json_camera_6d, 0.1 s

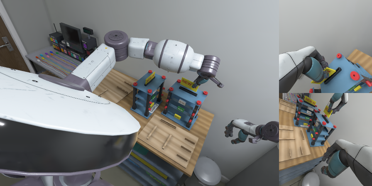R 502 243 803, -5 73 68, -12 -68 73, 19, tips 22 39 153, 34 78 155, 9 78 154. L 345 -51 910, -27 52 81, -65 53 -55, 0, tips 21 -47 153, 33 -67 155, 9 -68 154. Base. Camera 890, 5 -74 -67
{"right": {"position": [0.502, 0.243, 0.803], "rotation": [-0.991, 0.046, -0.122, -0.121, -0.677, 0.726], "gripper": 0.019, "thumb": [0.022, 0.039, 0.153], "index": [0.034, 0.078, 0.155], "middle": [0.009, 0.078, 0.154]}, "left": {"position": [0.345, -0.051, 0.910], "rotation": [0.713, 0.674, -0.196, -0.649, 0.526, -0.550], "gripper": 0.000, "thumb": [0.021, -0.047, 0.153], "index": [0.033, -0.067, 0.155], "middle": [0.009, -0.068, 0.154]}, "base": [0.000, 0.000, 0.000]}

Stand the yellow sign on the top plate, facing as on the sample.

{"right": {"position": [0.502, 0.243, 0.803], "rotation": [-0.991, 0.045, -0.123, -0.121, -0.678, 0.725], "gripper": 0.019, "thumb": [0.022, 0.039, 0.153], "index": [0.033, 0.078, 0.155], "middle": [0.009, 0.078, 0.154]}, "left": {"position": [0.354, -0.042, 0.925], "rotation": [0.750, 0.642, -0.158, -0.597, 0.556, -0.578], "gripper": 0.000, "thumb": [0.024, -0.068, 0.146], "index": [0.030, -0.053, 0.149], "middle": [0.008, -0.058, 0.149]}, "base": [0.000, 0.000, 0.000]}
